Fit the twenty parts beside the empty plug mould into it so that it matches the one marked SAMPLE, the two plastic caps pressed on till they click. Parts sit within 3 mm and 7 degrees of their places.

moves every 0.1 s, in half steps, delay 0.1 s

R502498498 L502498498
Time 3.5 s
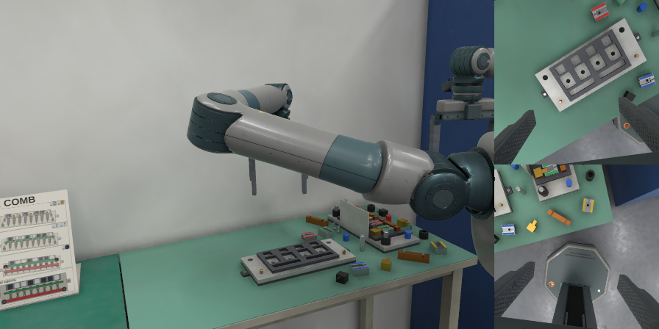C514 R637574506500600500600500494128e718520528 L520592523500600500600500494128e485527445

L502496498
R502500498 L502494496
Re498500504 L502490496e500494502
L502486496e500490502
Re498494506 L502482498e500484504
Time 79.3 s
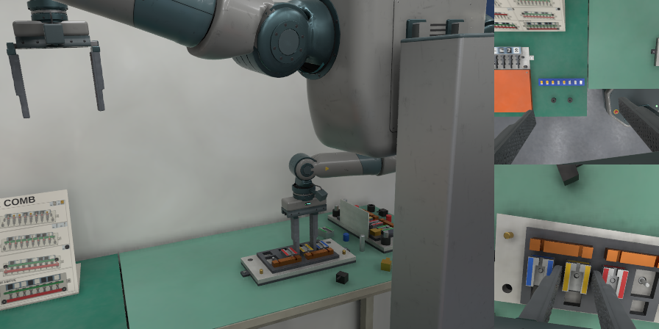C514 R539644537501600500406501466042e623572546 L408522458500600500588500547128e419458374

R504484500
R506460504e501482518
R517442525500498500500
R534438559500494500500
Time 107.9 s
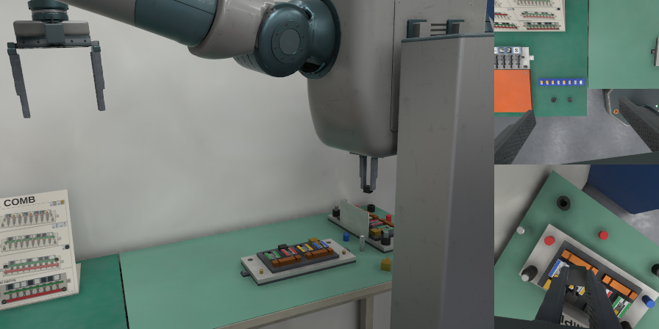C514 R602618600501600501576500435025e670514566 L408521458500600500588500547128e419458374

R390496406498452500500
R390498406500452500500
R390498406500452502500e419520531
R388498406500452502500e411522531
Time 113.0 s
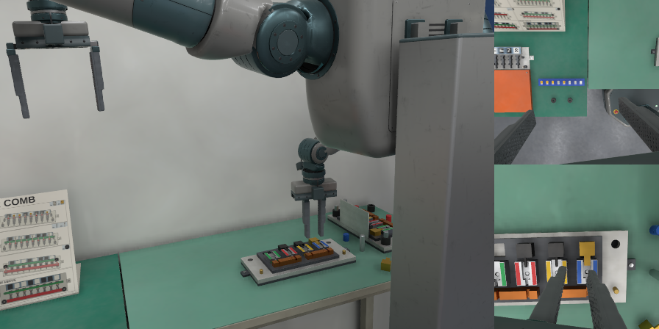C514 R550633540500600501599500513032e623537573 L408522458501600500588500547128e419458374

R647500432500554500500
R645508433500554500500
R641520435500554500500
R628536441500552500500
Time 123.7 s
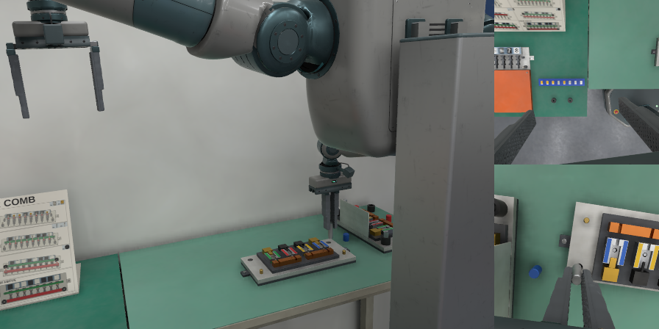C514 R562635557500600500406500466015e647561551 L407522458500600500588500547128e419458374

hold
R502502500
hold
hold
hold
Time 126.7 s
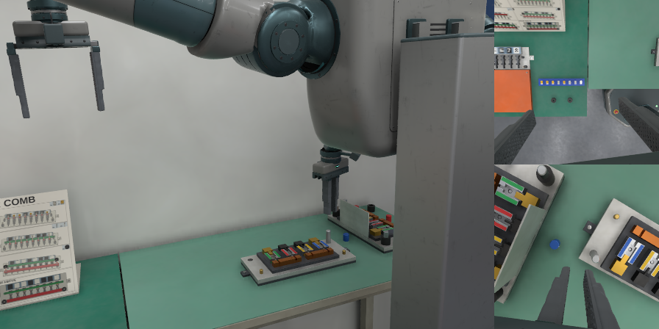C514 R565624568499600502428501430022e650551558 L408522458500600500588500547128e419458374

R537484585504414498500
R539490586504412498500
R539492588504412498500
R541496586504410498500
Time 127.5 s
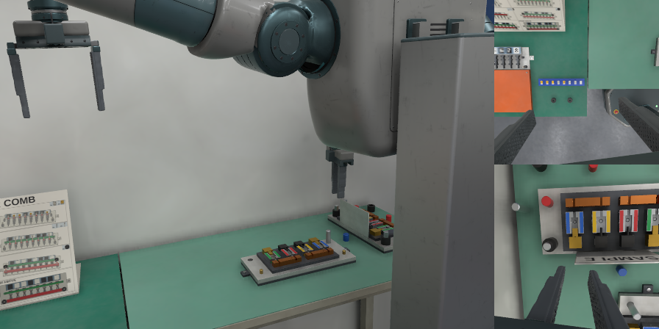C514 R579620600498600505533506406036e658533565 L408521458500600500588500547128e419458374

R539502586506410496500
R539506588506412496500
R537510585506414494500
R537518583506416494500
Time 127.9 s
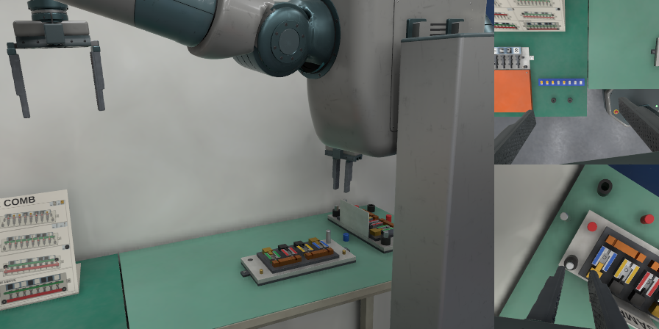C514 R585621613497600507573507432036e657530567 L408521458500600500588500547128e419458374

R535524581506418494500
R533538573506422494500
R530550563506426494500
R520556543506442496500
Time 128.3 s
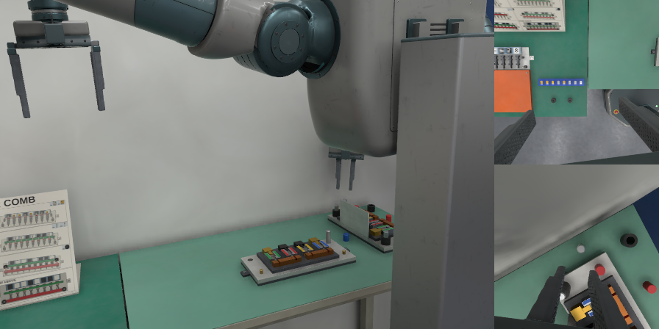C514 R591626628497600508597505475036e653530569 L408521458500600500588500547128e419458374

R513552525504460496500
R506536508504478498500
hold
hold
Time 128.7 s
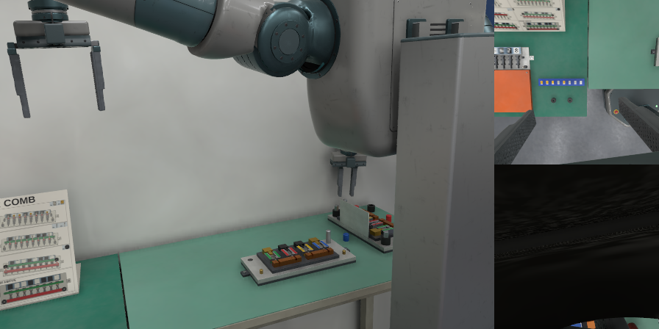C514 R594635634496600509600503503036e648533569 L408521458500600500588500547128e419458374

hold
hold
hold
hold
R500498498
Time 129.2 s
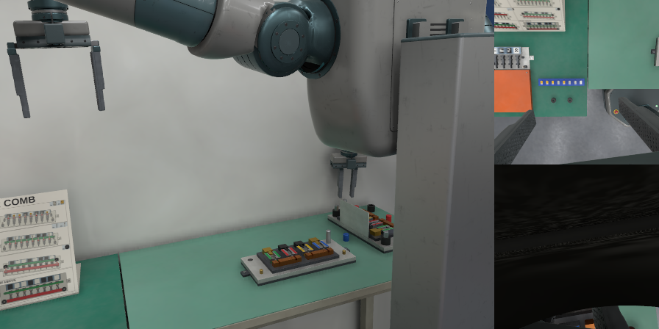C514 R594635634496599510600503504036e648533569 L408521458500600500588500547128e419458374

R498498498
hold
hold
hold
R502518500
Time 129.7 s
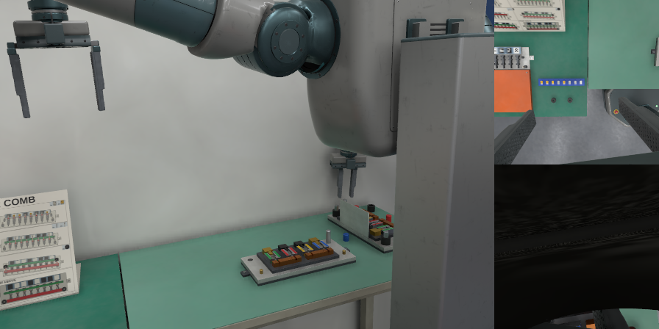C514 R593635634496599510600503504036e648533569 L408521458500600500588500547128e419458374

R502534502
R502542502
R504534502
R502520500
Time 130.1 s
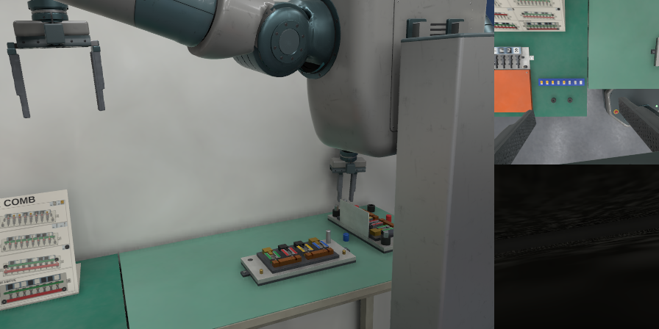C514 R593641634496599510600503504036e646536569 L408521458500600500588500547128e419458374

R502508500500500500464
hold
hold
hold
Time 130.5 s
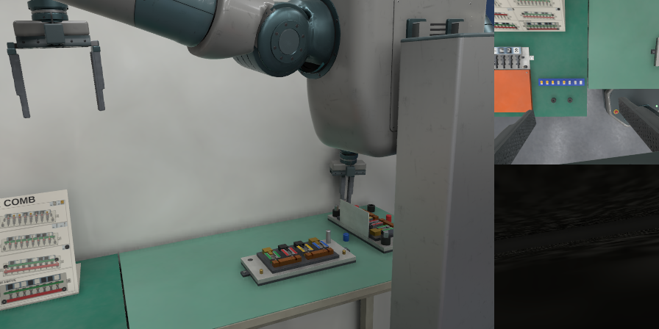C514 R593643635496599510600503504015e644537569 L408521458500600500588500547128e419458374

R500494498
R498472496
R494444490
R477416471
R454406448
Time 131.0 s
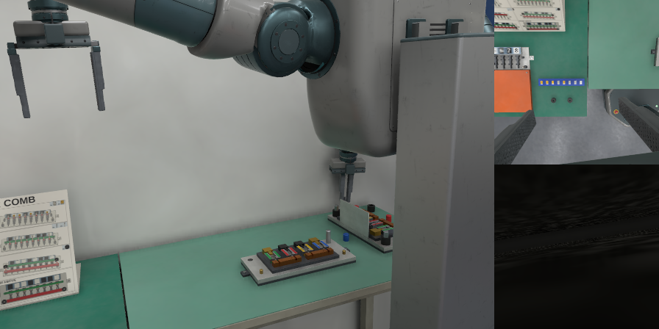C514 R592637634497599510600503504015e648534569 L408521458500600500588500547128e419458374

R431416423
R414438405
R402462394498500498500
R396478388
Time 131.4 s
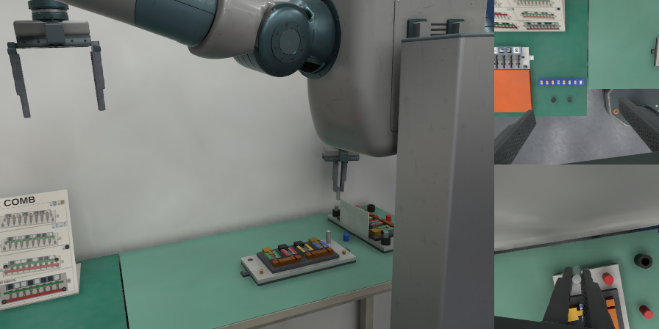C514 R580624621497599510600503504015e650530570 L408521458500600500588500547128e419458374

R394490386
R396494386
R396496386500500500500
R398498386
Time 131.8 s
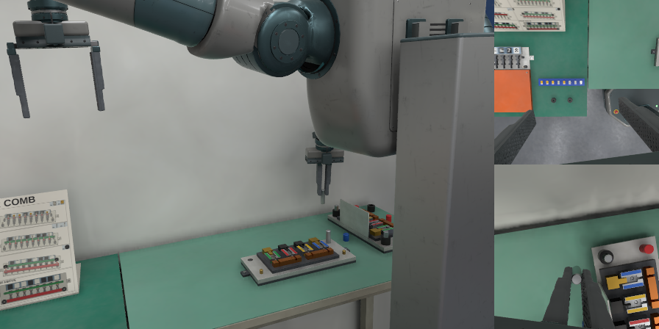C514 R563622604498599510600502504015e643532571 L408522458500600500588500547128e419458374

R398498386
R396498388
R396498388498500500500
R396498388
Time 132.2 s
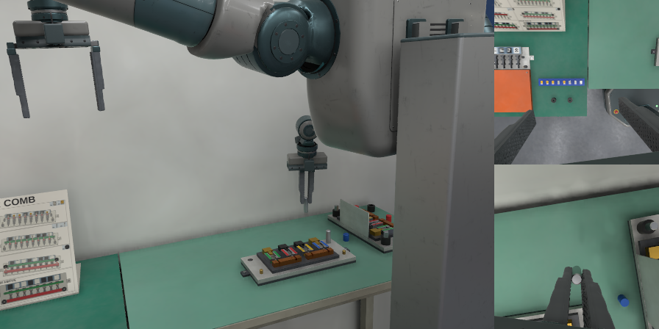C514 R545622584498599510600502504015e630538571 L408522458500600500588500547128e419458374

R398498388
R398498388500500500500
R398498388
R396502388500500500500
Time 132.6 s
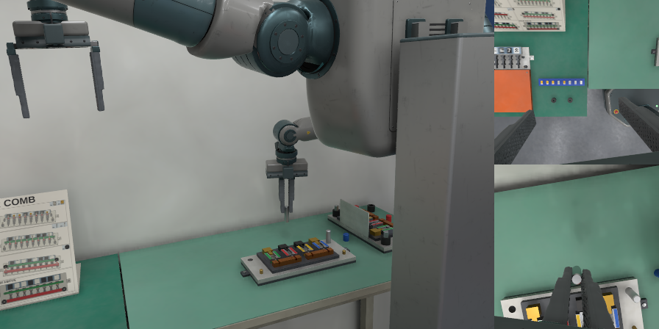C514 R524622563499600510600501504015e606545568 L408522458500600500588500547128e419458374

R398508388
R400518390
R410536400500500500500
R423550415
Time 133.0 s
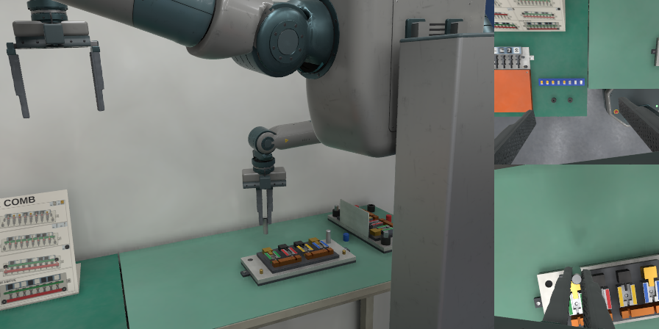C514 R507624546499600510600500504015e590549562 L408522458500600500588500547128e419458374

R452558444
R475556469
R494536490
R500518496
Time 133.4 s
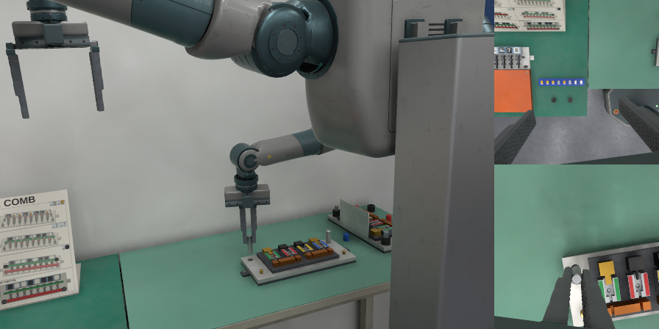C514 R496635534500600510600500504015e577555553 L408522458500600500588500547128e419457374

R502502498
hold
hold
hold
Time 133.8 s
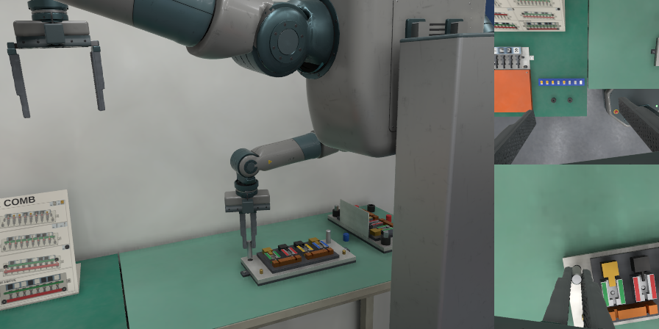C514 R496636534499600510600500504015e577555553 L408522458500600500588500547128e419458374

hold
hold
R504496500
hold
hold
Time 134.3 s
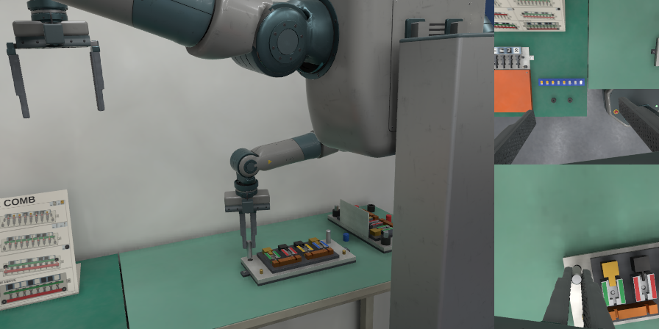C514 R496636534499600510600500504015e577555553 L408522458500600500588500547128e419457374

hold
R504500498
R504506496
R504510496
R504512498
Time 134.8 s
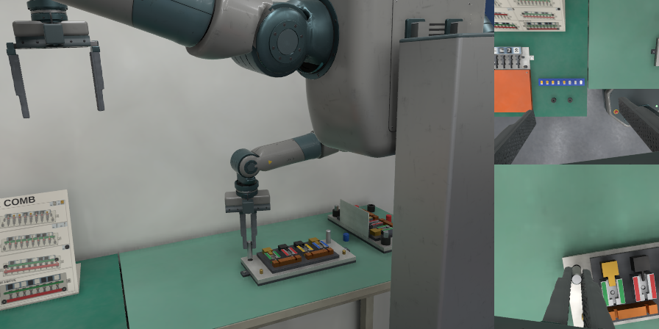C514 R497637534499600510600500504015e577556552 L408522458500600500588500547128e419457374

R504510498
R502512498
R502512498
R502512498
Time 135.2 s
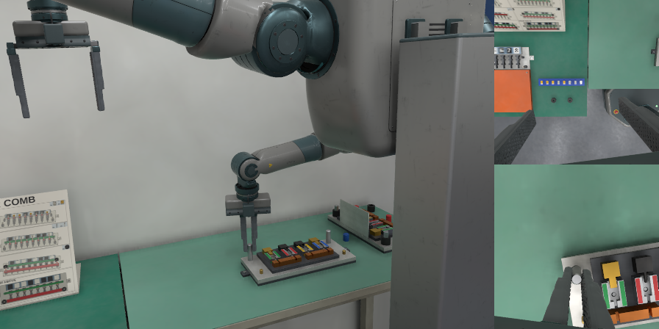C514 R497639534499600510600500504015e577556552 L408522458500600500588500547128e419457374

R504508498
hold
hold
hold
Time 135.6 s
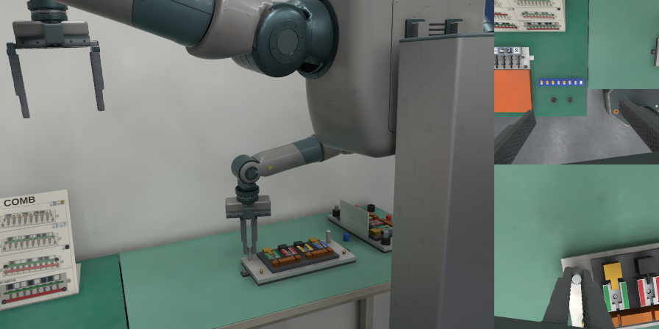C514 R497641534499600510600500504015e578557551 L408522458500600500588500547128e419457374

R502498498500500498510
R502498498500500498507
R502494500
R504476500
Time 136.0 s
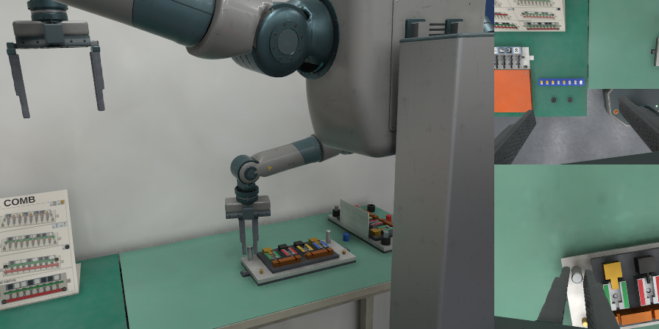C514 R497641533500600510600500504022e577557551 L408522458500600500588500547128e419457374

R506450500
R522428505500502502500
R544416510498506502500e539476538
R581424519498508500500e570482545
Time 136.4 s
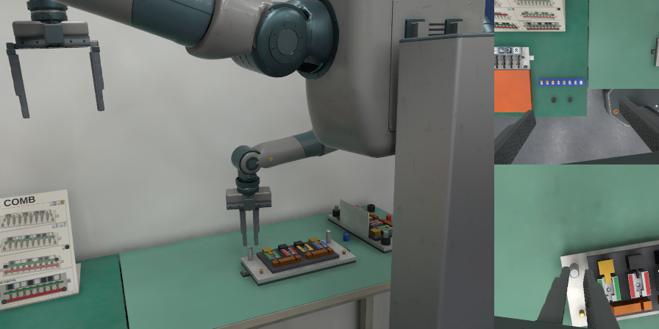C514 R500630534499600510600500503022e580553556 L408522458500600500588500547128e419457374

R611438526498510500500
R633458531498510500500
R643474532498510500528
R645486532496510500500
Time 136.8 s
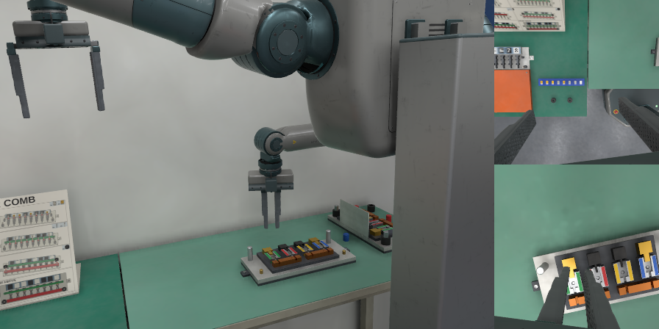C514 R517622538499600509600501498022e594551562 L408521458500600500588500547128e419458374

R647494534496510500500
R647498534496512498500
R647498534496512498500
R645498532496512500500
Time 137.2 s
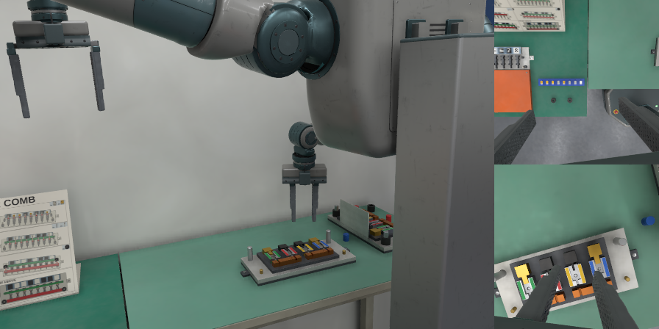C514 R543621544499600507600501491050e620548567 L408522458500600500588500547128e419458374

R645498534498510500500
R645498534498510500500
R647498532498512498500
R645498532496512500500
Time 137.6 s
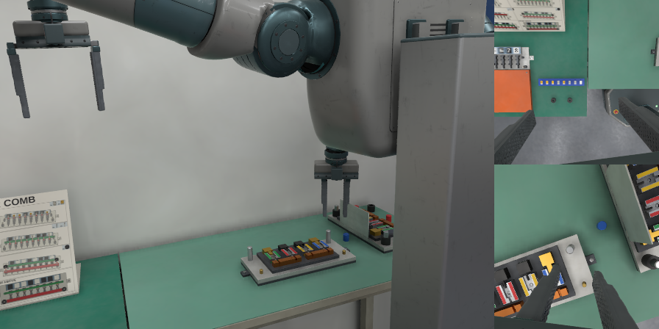C514 R571621551500600506599501484050e653540564 L408521458500600500588500547128e419458374

R645500532496512500500
R645500532496512500500
R645498534498512500500
R645498534498512500500
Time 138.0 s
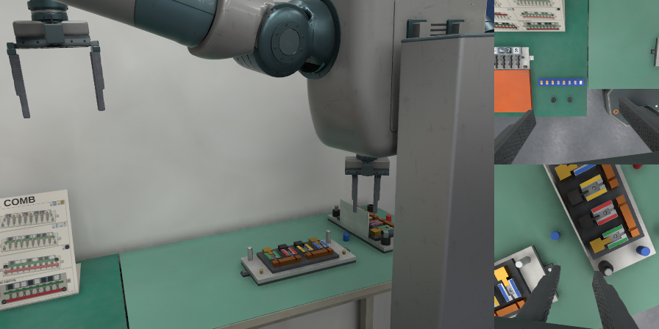C514 R593621556500600503597501477050e672531558 L408521458500600500588500547128e419458374

R645500534498510500500
R645506534498510500500
R643516532498510500500
R637532531498510500500
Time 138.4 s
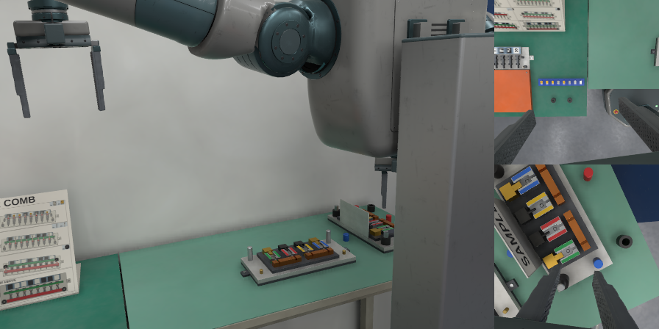C514 R618621561500600502596501471050e691518548 L408521458500600500588500547128e419458374

R629552529498510498500
R605572524498510498500
R577588517498510500500
R546584510
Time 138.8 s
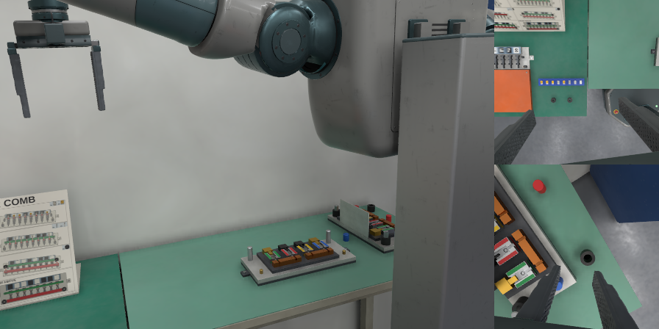C514 R639631566500600500594500465050e700511540 L408521458500600500588500547128e419458374

R524570503500504500500
R508542500
hold
R502504498
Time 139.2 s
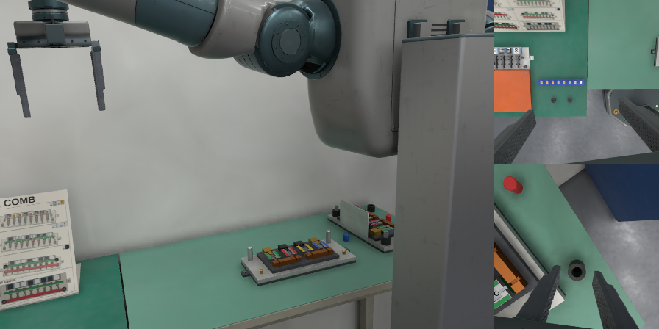C514 R643643567500600500593500463050e698516541 L408521458500600500588500547128e419458374

hold
hold
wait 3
R498500500
hold
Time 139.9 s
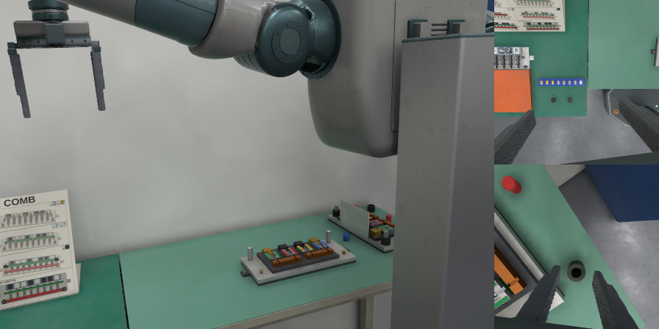C514 R644643567500600500593500463050e698516541 L408521458500600500588500547128e419458374

hold
R500498498
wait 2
R502512498
R502524498
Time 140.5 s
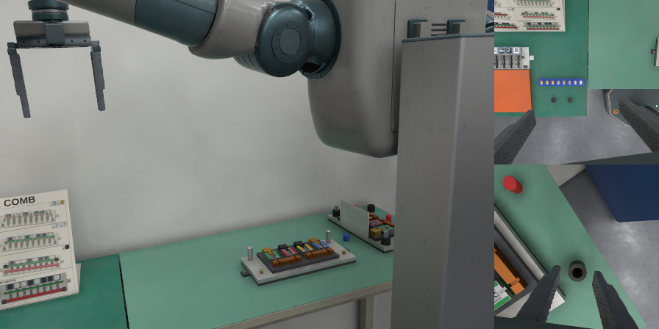C514 R643643567500600500593500463050e698517541 L408521458500600500588500547128e419458374

R502530496
R502524498e488512510
R502514498
R502506500500500500460
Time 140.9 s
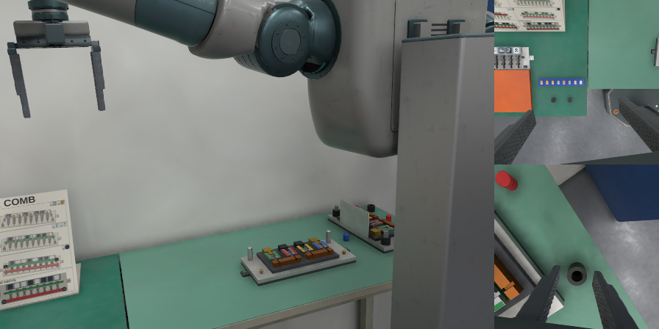C514 R643648567500600500593500463050e696519542 L408521458500600500588500547128e419458374

R502502498500500500460
R500500498500500500460
R500498498500500500490
R500494498500500500490
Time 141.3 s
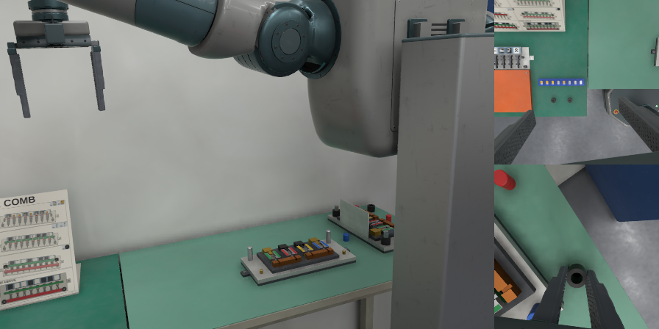C514 R643649567500600500593500463029e696519542 L408521458500600500588500547128e419458374

R500474498500500500490
R496448498
R486414497
R470392495
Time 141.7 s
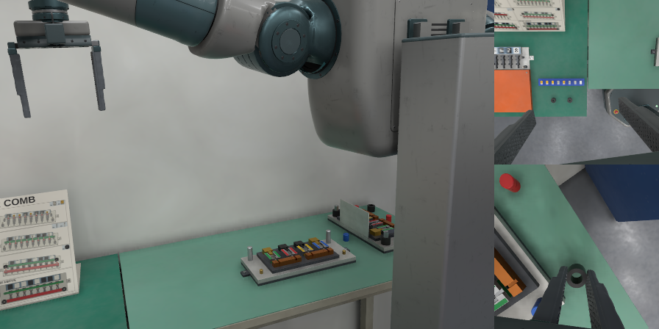C514 R643641567500600500593500463029e698515541 L408521458500600500588500547128e419458374

R442386490
R418396487
R395416484
R379438483
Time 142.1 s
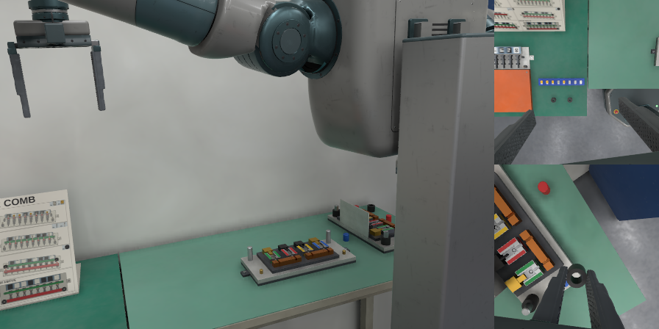C514 R630623565500600500593500463029e698511542 L408521458500600500588500547128e419458374

R367462481
R363478481e413562565
R361490481
R361496479
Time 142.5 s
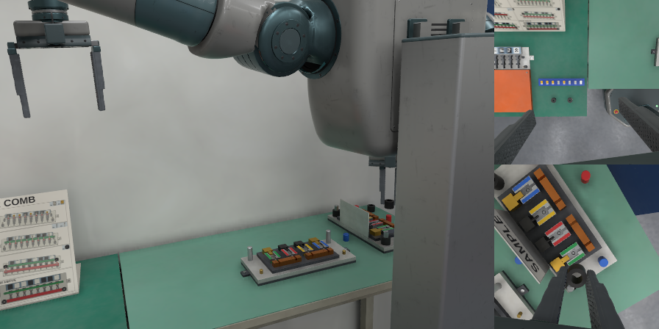C514 R609618563501600500593499463029e689518550 L408521458500600500588500547128e419458374

R359500479
R359504481
R361512481
R367522481
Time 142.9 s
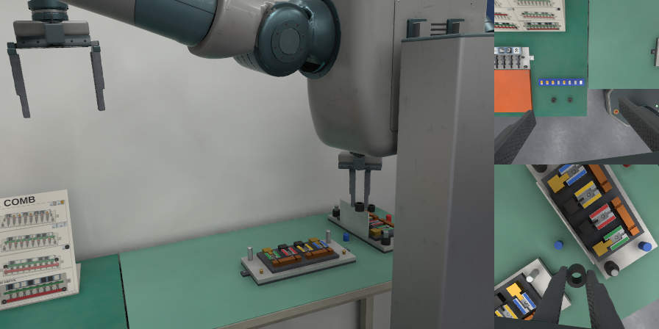C514 R581619560501600499593499463029e663534562 L408521458500600500588500547128e419458374

R381538481502500502500
R403552484e397552512
R438558490
R470552495
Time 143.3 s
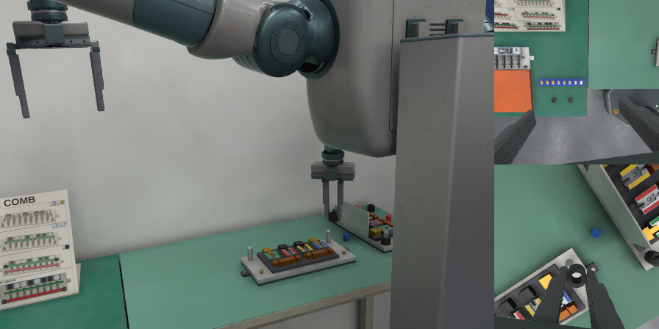C514 R563626557501600500593499463029e648542565 L408522458500600500588500547128e419458374

R492534498
R500516498
hold
hold
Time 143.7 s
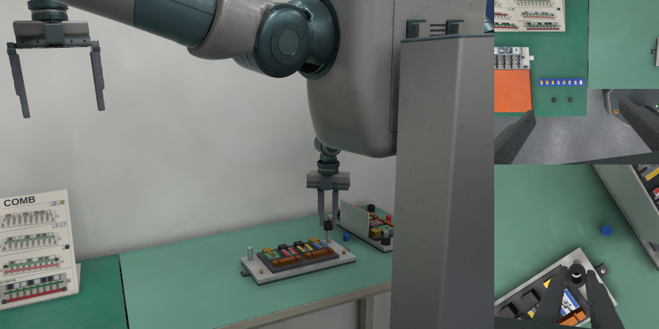C514 R561632557500600500593500463029e644546564 L408521458500600500588500547128e419458374

hold
hold
hold
R504498500
hold
